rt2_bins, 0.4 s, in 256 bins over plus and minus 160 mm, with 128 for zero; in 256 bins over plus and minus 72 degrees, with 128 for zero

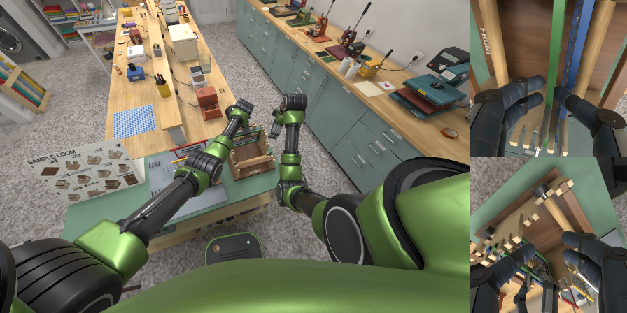R 593 -295 265, -7 22 -97, -92 36 14, 30, tips 0 -24 146, 12 23 147, -12 23 147. L 679 -176 185, -11 -19 -98, 98 12 -13, 9, tips 0 13 144, 12 -13 146, -12 -13 147. Base. Camera 101 -14 899, 51 -9 -85, -17 -99 0

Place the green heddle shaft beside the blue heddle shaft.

0 128 128 128 128 128 128 195 128 128 128 128 128 128 128 128 128 138 187 157 130 130 126 201 128 130 128 128 127 128 128 128 128 128 128 128
